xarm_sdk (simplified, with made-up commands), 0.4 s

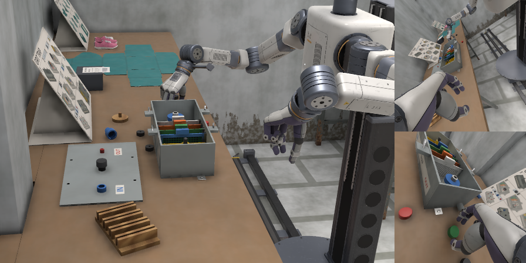R 536 -277 38, 6 2 -100, 72 69 6, 44, tips 15 16 125, 23 75 125, 6 75 125, -10 40 66, -21 39 59. L 380 481 220, 1 0 -100, -26 96 0, 35, tips 15 -22 125, 24 -71 125, 6 -72 126, -10 -40 66, -21 -39 59. Base. Camera 792 1525 752, -17 -90 -40, -98 18 3
right.set_servo_cartesian([536.5, -277.2, 37.7, 176.8, 1.5, 133.8])
right.set_gripper_position(393)
right.move_thumb(15.4, 16.0, 124.6)
right.move_index(23.4, 75.4, 125.4)
right.move_middle(6.2, 75.4, 125.1)
right.move_ring(-9.6, 40.3, 65.7)
right.move_little(-21.0, 38.8, 59.2)
left.set_servo_cartesian([380.3, 480.5, 219.6, -179.9, 0.4, -164.7])
left.set_gripper_position(308)
left.move_thumb(15.2, -21.7, 124.7)
left.move_index(24.1, -71.4, 125.4)
left.move_middle(6.1, -71.6, 125.7)
left.move_ring(-9.8, -40.1, 66.0)
left.move_little(-21.1, -38.7, 59.2)
base.move(0.0, 0.0, 0.0)

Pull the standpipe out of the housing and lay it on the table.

right.set_servo_cartesian([536.6, -276.5, 44.1, 176.8, 1.5, 133.8])
right.set_gripper_position(373)
right.move_thumb(15.3, 18.3, 124.8)
right.move_index(23.4, 75.2, 125.3)
right.move_middle(6.5, 76.2, 125.3)
right.move_ring(-9.7, 40.2, 65.5)
right.move_little(-20.8, 38.8, 58.5)
left.set_servo_cartesian([380.3, 480.6, 219.5, -179.9, 0.4, -164.7])
left.move_thumb(15.4, -21.5, 124.7)
left.move_index(24.2, -72.3, 125.6)
left.move_middle(6.1, -71.5, 125.7)
left.move_ring(-9.9, -40.1, 66.1)
left.move_little(-20.8, -38.8, 59.3)
base.move(0.0, 0.1, 0.0)
